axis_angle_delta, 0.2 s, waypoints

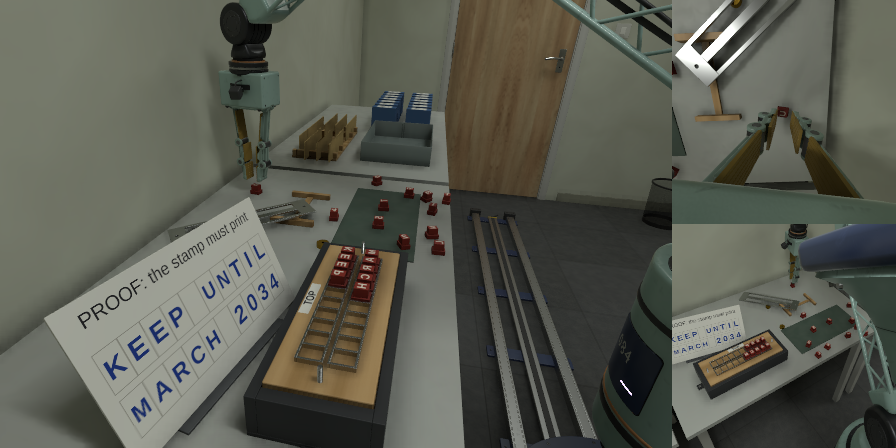R 928 -342 62, 0 0 -100, 98 -18 0, 27. Base. Camera 512 624 413, 18 -88 -43, -98 -21 3

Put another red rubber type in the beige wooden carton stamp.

position: -0.3 0.2 -2.2; rotation: 0.01 -0.77 -0.63 0.2
base: 0.0 -0.1 0.0
